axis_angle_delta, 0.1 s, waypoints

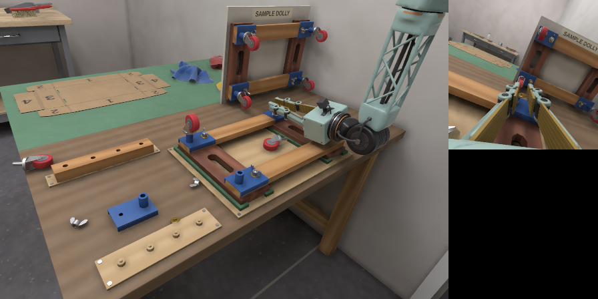R 957 -336 898, 99 -2 -11, 1 -96 27, 21. Base. Camera 357 417 1297, 64 -55 -54, -62 -78 7

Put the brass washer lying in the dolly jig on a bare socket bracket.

position: -0.1 0.1 0.0; rotation: 0.17 -0.98 0.12 5.5; gripper: 1.7
base: 0.0 0.0 0.0
